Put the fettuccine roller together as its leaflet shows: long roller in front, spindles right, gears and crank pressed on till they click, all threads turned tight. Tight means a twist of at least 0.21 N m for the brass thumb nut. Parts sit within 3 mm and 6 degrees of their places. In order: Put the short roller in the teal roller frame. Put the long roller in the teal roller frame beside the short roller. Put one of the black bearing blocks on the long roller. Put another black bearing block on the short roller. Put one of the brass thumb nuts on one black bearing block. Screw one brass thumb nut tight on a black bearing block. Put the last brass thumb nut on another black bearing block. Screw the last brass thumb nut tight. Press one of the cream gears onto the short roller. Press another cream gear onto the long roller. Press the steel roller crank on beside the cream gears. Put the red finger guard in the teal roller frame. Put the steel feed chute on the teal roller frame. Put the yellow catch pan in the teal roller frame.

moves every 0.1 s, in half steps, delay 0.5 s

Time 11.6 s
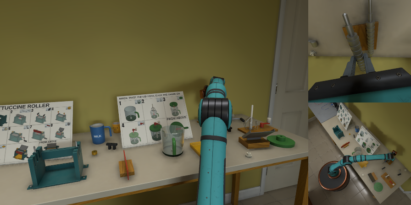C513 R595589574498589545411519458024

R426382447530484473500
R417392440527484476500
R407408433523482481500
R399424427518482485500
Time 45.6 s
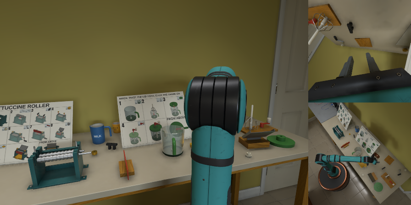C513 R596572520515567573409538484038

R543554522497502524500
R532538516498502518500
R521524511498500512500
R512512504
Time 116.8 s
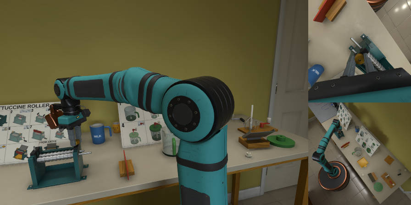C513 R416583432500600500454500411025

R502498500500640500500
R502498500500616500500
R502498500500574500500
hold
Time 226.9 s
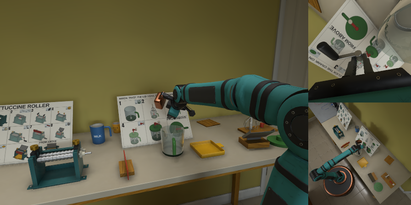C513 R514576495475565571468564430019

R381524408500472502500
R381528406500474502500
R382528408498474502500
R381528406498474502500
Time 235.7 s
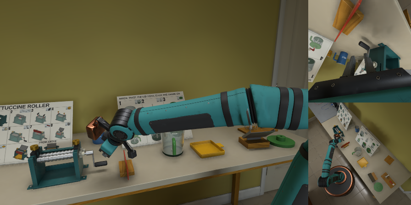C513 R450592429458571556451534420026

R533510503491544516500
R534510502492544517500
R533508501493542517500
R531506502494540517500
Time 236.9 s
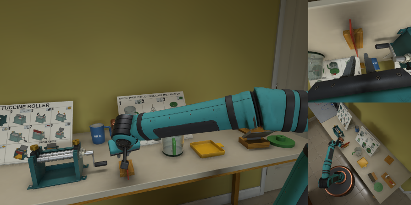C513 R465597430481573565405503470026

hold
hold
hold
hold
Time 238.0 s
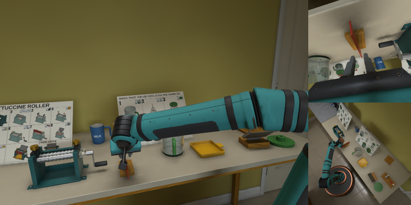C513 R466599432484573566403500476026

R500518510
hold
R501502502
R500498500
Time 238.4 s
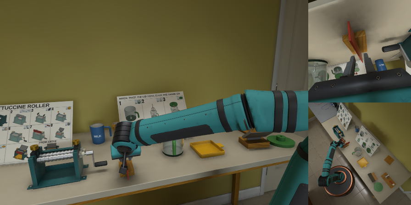C513 R466605436484573566403500476026

R500498500500500500474
R500498498
hold
hold
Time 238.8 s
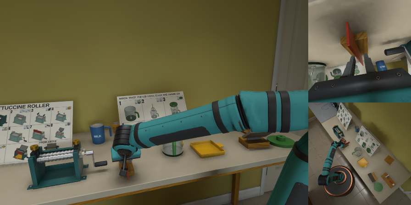C513 R465608437484573566403500476026

R500496498
R502482499
R502466499
R502456499
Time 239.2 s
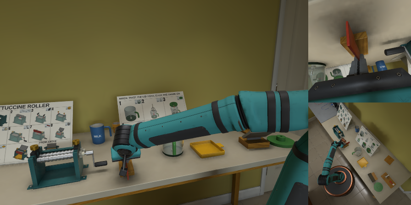C513 R465608438484573566403500476003

R500456498
R500470498
hold
R502494500
hold
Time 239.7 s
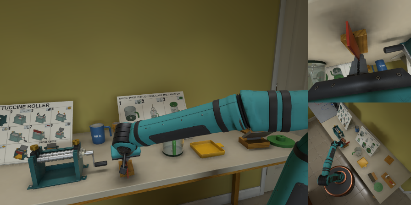C513 R465605438484573566403500476003

hold
hold
R499468498500490502500
R497438495497480503500
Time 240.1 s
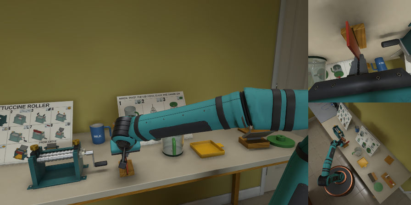C513 R465600437484574566403500476003

R495396495495468505500
R494374492494460507500
R488366492494454506500
R479370489496450505500
R462388486496450503500
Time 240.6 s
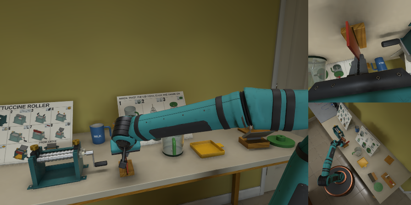C513 R465600438483574566403500475003

R447410483499450502500
R430438479503450499500
R417458475506450499500
R404476471510450498500
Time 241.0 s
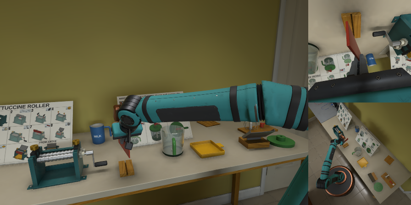C513 R464582437468575558410496456003

R396490471510450496500
R394496471512450496500
R393500470511450495500
R394502468510452497500
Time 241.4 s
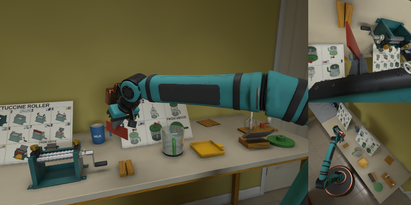C513 R456566434453576546427495432003

R397508469508452498500
R400516468504450500500
R405522469502450499500
R411532470498450501500
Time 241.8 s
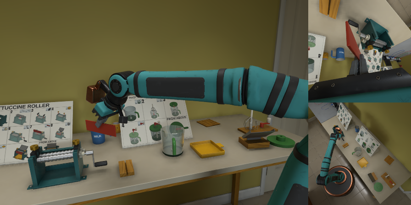C513 R439563430443575535449501414003

R415540471494450503500
R424544472493452505500
R435544475490456504500
R449538479492464504500
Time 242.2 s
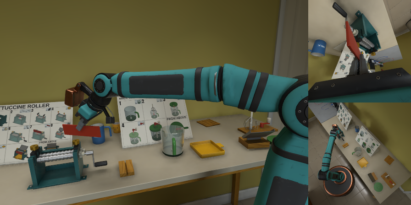C513 R422564425437574522475507404003

R459532482492472501500
R471522488496480501500
R481514490496486501500
hold
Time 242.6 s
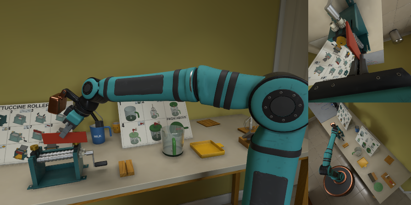C513 R406571420433574500506505400003

hold
hold
hold
R502498499
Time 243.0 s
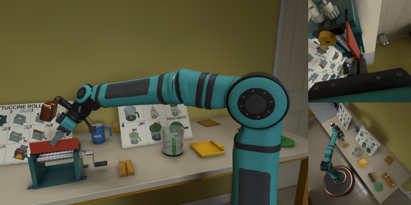C513 R399576418433573487521501402003

hold
hold
hold
hold
R504502501
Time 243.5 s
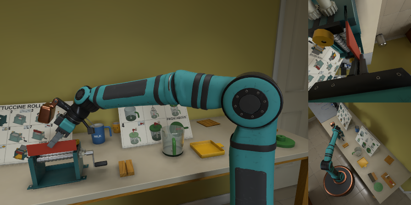C513 R398577417433572484524501403003

R504506501500498500500
R504510501
R502508499
R502504499
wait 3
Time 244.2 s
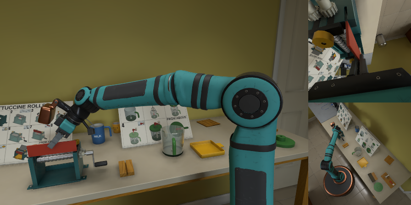C513 R398578417433573483525500403003

hold
hold
R504496499
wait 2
R504510499
R502524499
R504538499
R502540499
R504534499
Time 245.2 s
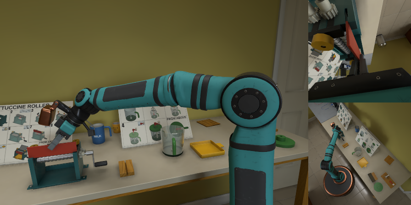C513 R398579417433573483525501403003

R502524499
R504514499
hold
hold
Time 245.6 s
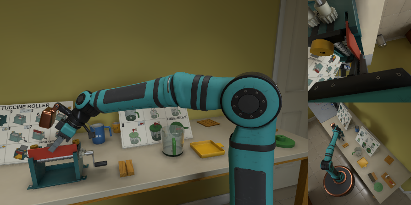C513 R398584417433573483525501403003

hold
hold
R504496499500500500511
hold
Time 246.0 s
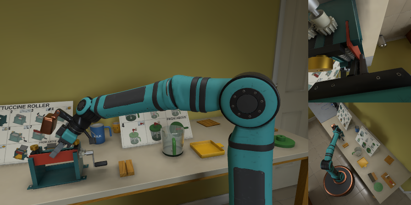C513 R398588417433572483525500403003

hold
hold
R504492501
R517478504
R533460506
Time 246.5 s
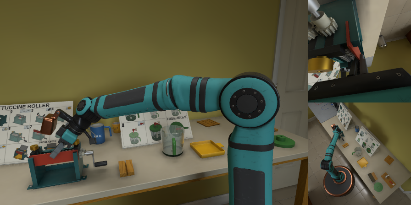C513 R398588417434573484525501403014

R545450509
R545452509
R529468507
hold
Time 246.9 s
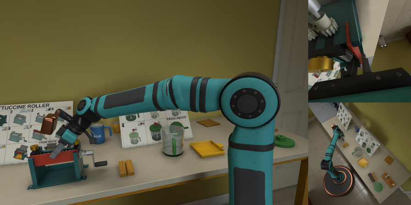C513 R399587417434573483525500403014

R506494500
hold
hold
hold
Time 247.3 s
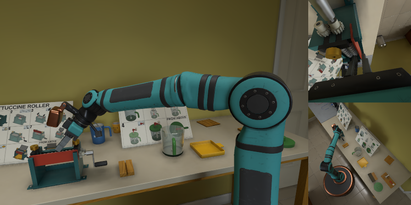C513 R405581419433573484525501403014

R523488506500510500512
R547476512499520498500
R578462519499532498500
R595454524499540496500
R605450527499546496500
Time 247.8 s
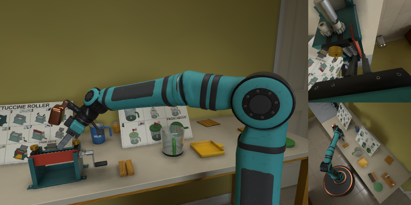C513 R406580419434573484525500403014

R610448527498548496500
R613448528498550496500
R613446530498550498500
R614446528498550500500
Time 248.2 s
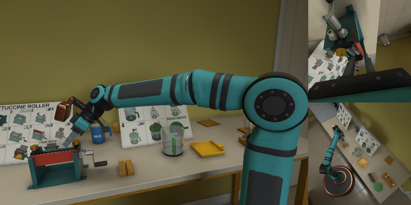C513 R413576421433574491513499401026

R613446530498550502500
R615446528499550504500
R613446528500550506500
R614446529501548508500
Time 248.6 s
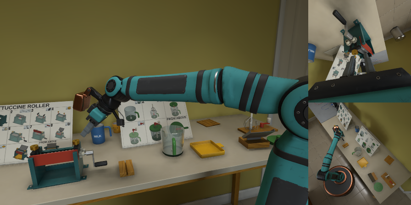C513 R431568426434575508486498401026

R614448528501548511500
R614452528500548512500
R616456528500548510500
R616464528497548510500
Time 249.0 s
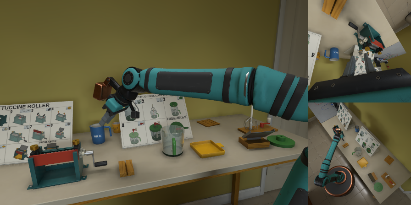C513 R452558431438574527455495411026

R619470528495550510500
R621478525494550509500
R620484525492548506500
R621490524490548507500
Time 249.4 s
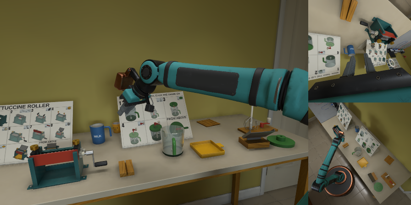C513 R468551436442570541436492424026

R621494526489548507500
R623498525489548508500
R622500527490548508500
R623500524492548510500
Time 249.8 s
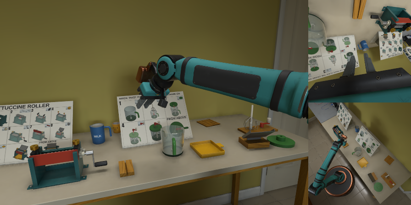C513 R488546440451569554418485444026

R624500526495548511500
R623500525496548509500
R623498527496550512500
R622500526499550512500
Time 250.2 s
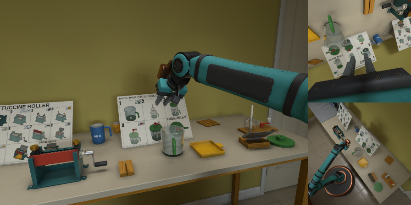C513 R508546445463570561407478469026

R624504527500548512500
R624512526501548512500
R624518526500548514500
R623530524501548516500
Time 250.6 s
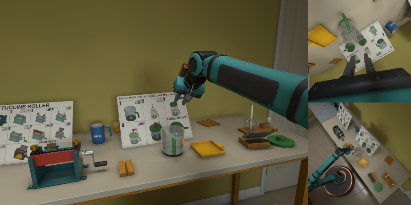C513 R531546449477570567405470499026

R623538524502548516500
R623550524503548516500
R624558525503546516500
R626564525503546519500
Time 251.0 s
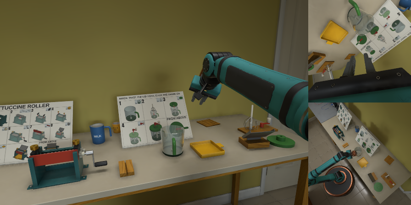C513 R551547453490569571411462524026

R628570525504546518500
R628572525506546518500
R627574525507546518500
R625574524508546520500
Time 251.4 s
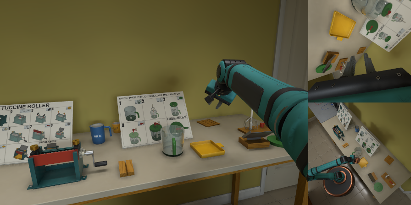C513 R568553457501568573423454544026

R626574525509546519500
R626574524511544519500
R624570522512544518500
R617566519512540516500
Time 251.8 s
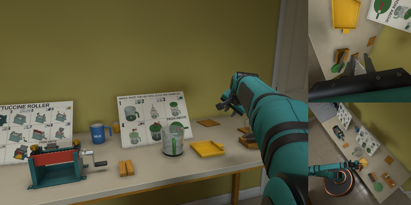C513 R589565461512567573442445560026

R606560518510538516500
R591552515510532512500
R574542512509526511500
R553528508506518508500
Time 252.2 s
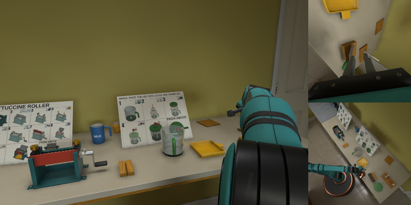C513 R609577465522565573465436568026

R536518505503512505500
R520510503502508502500
hold
hold
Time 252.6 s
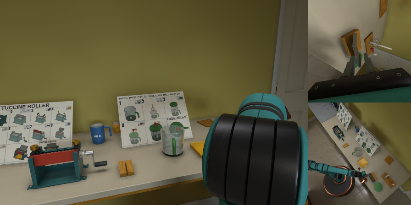C513 R626587468531563571486429569026

hold
hold
hold
hold
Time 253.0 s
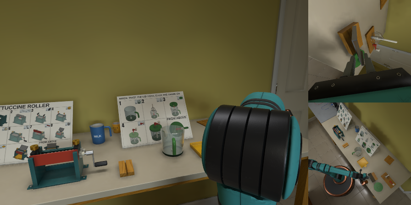C513 R632590469535562570493427568026

hold
hold
R498500496
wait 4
R503512510502500500500
R508524523504500500500
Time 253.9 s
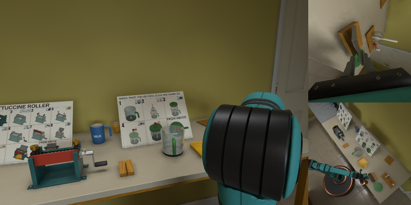C513 R632590469535562570493427568026

R511534531
R513532531
R512524523
R510516517
hold
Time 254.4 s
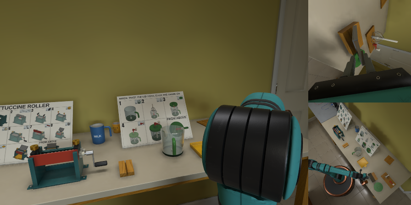C513 R632591470535562571493427568026

hold
hold
R500498498502500500474
hold
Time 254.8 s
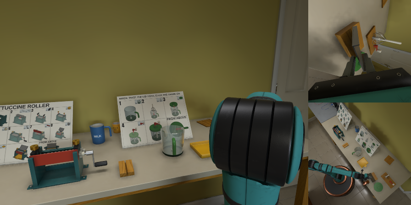C513 R633596474535561571493426567026

hold
hold
hold
hold
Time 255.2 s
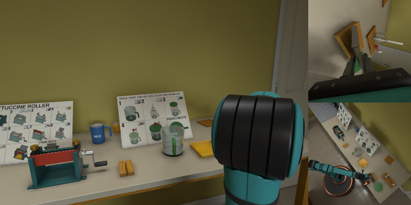C513 R634597476535561571493426567026

hold
hold
R500496498
R500484498
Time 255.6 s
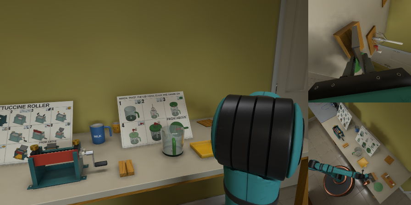C513 R634597476535560572493425566022

R500470498
R500456498
R500452498
R500454498
R500458498
R500472498
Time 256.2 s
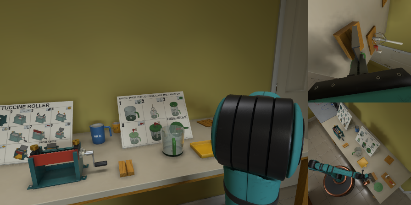C513 R634597476535561572493426566003

hold
hold
hold
R480476496498494496500
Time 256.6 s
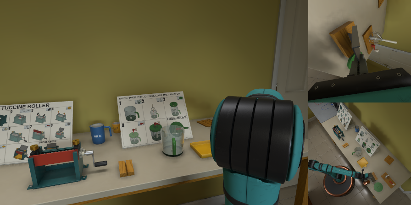C513 R634589476535561572493426566003

R458454496497488494500
R428424492493480491500
R412408491492474489500
R400398492490468488500
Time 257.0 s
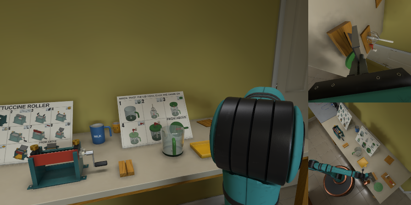C513 R634587476535561572493426566003

R397394492491466487500
R395394493489466488500
R396394493490466488500
R395394491490466487500
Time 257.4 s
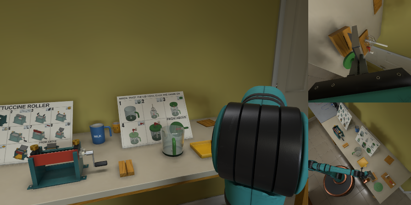C513 R625578475531562572484428568003

R394394491493466487500
R394394492494466487500
R395394493494466487500
R396394493495466486500
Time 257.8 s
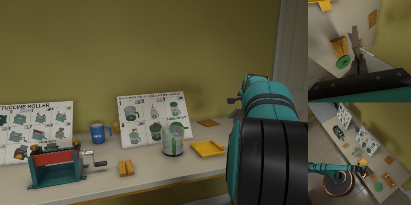C513 R610562474524564573468434568003

R397394493497466487500
R395394493498466487500
R394394494497464489500
R391396494498464489500
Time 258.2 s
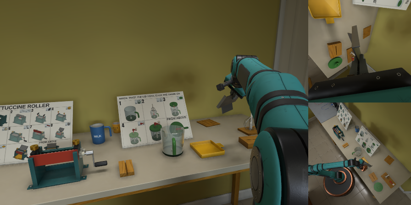C513 R592545473515566574450441563003

R387402492497462487500
R379412491500460486500
R372424490501456486500
R364442491501454486500
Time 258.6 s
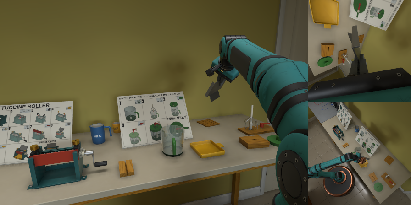C513 R573526472505567574433447552003

R359458489500452485500
R357476489501452485500
R357488488502450485500
R356494487503450485500
